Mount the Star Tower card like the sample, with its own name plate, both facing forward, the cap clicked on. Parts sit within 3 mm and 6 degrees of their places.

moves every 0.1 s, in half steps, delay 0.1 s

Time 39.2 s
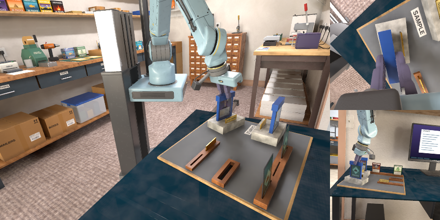C523 R550560411530594518555499416016e502449441

R501502502
hold
hold
hold
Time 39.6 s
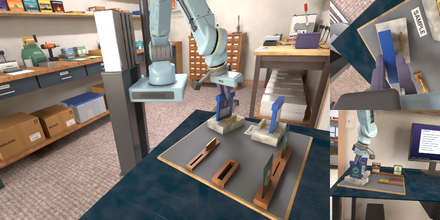C523 R550560411529594518554500416016e502449441

R501502502501500502511
hold
hold
hold
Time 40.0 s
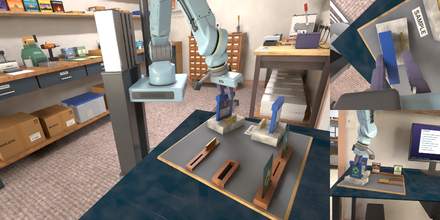C523 R550560411528594519554500416027e503449441

R500494500
R498480501
R497464503500500500540
R493450511500500500540
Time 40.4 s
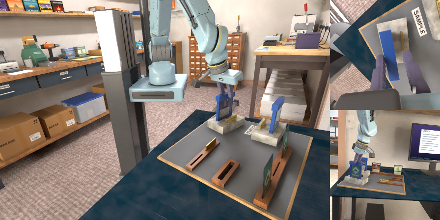C523 R550557412528594519554500416027e503448443

R487438519500500500540
R482432527500500500537
R480436530
R481454525
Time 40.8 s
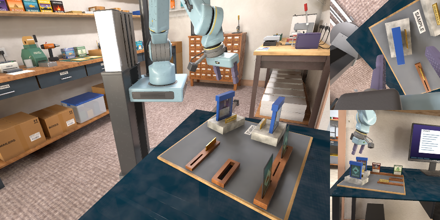C523 R547544416528594518554500416068e500440453

R485476520
R495492510
hold
hold
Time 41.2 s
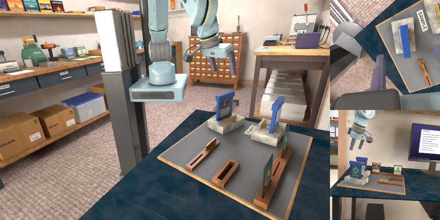C523 R544539420528594518554500416072e498435461

hold
hold
hold
hold
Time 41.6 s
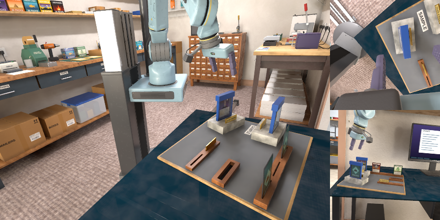C523 R544539419528594519554500416072e498435460

hold
hold
hold
hold
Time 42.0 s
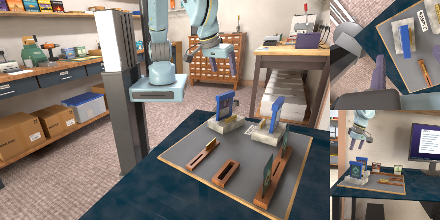C523 R544539419528594519554500416072e498435460

done
